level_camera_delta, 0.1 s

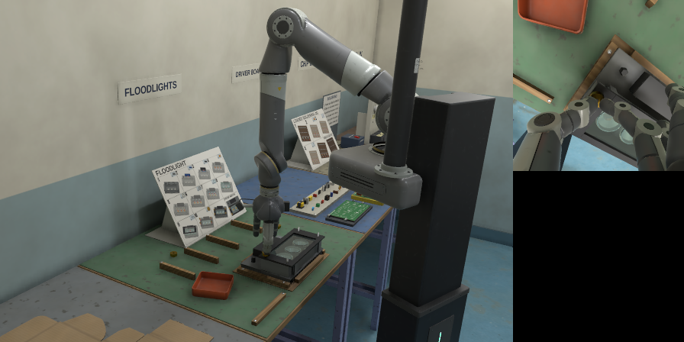R 62 717 1462, 0 100 0, -3 0 100, 1, tips 0 -13 176, 30 102 174, 0 11 178, -30 102 172. Base. Camera 830, 1 31 95, 100 -4 0

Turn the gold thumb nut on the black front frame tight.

R500502500501558500499t500519490i500497502m500471484r500492504 B500500500
